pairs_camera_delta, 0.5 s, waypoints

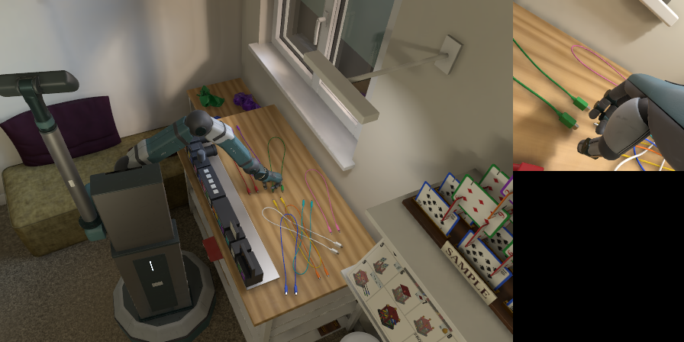R 77 75 1943, -4 57 82, 99 -7 10, 23, tips 14 15 124, 21 62 125, 5 43 114. Base. Camera 2351, 4 -66 -75

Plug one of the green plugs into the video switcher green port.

position x=+21 y=-7 z=+39 rotation rx=+0.0 ry=-1.6 rz=-1.7 grip=+1 thumb thumb_x=+0 thumb_y=-1 thumb_z=+0 index index_x=+0 index_y=-1 index_z=+0 middle middle_x=+0 middle_y=+0 middle_z=+1 | base forward=+0 left=+0 turn_left=+0.0
